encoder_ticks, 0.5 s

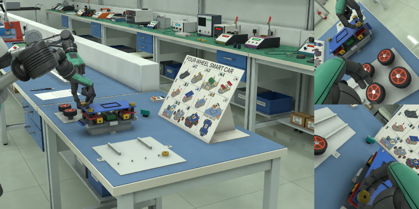R joints 148 39 -114 120 82 -67 77, 522 -58 113, 0 0 -100, 100 10 0, 16, tips 14 32 124, 24 63 125, 6 63 125, -10 42 56, -22 42 51. L joints 117 55 -82 79 126 -89 -61, 568 233 137, -1 0 -100, 0 100 0, 31, tips 15 -23 124, 24 -70 125, 6 -70 125, -10 -40 66, -22 -39 60. Torso joints 113. Base. Camera 16 -1727 583, 43 86 -27, 89 -45 -1
3737,2490,756,3408,2985,1289,2925,16,14,32,124,24,63,125,6,63,125,-10,42,56,-22,42,51,3380,2675,1114,2952,3477,1037,1357,31,15,-23,124,24,-70,125,6,-70,125,-10,-40,66,-22,-39,60,113,0,0,2048

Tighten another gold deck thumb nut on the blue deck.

3724,2198,734,3150,3203,904,3585,2,17,44,120,23,58,123,6,55,122,-10,42,56,-21,42,51,3380,2674,1114,2951,3477,1037,1358,31,15,-23,124,24,-70,125,7,-70,125,-10,-41,65,-21,-39,60,112,0,0,2048
